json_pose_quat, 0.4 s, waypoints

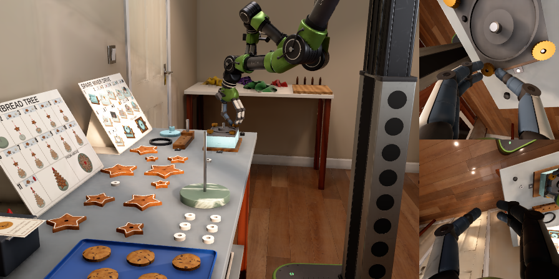R 347 -427 1163, 3 -4 -100, 29 96 -3, 27, tips 0 -23 145, 12 21 146, -12 21 146. L 422 -173 941, -23 19 -95, 74 -60 -30, 20, tips 0 19 146, 12 -18 146, -12 -18 146. Base. Camera 445 1555 1302, 4 -97 -25, -100 -5 1
{"right": {"position": [0.347, -0.427, 1.163], "rotation": [0.017, 0.146, 0.989, -0.017], "gripper": 0.027, "thumb": [0.000, -0.023, 0.145], "index": [0.012, 0.021, 0.146], "middle": [-0.012, 0.021, 0.146]}, "left": {"position": [0.422, -0.173, 0.941], "rotation": [0.136, -0.893, -0.425, 0.064], "gripper": 0.020, "thumb": [0.000, 0.019, 0.146], "index": [0.012, -0.018, 0.146], "middle": [-0.012, -0.018, 0.146]}, "base": [0.000, 0.000, 0.000]}

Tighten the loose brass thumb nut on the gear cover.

{"right": {"position": [0.346, -0.427, 1.163]}, "left": {"position": [0.423, -0.170, 0.941], "rotation": [0.115, -0.741, -0.654, 0.100], "gripper": 0.021, "thumb": [0.000, 0.019, 0.145]}}
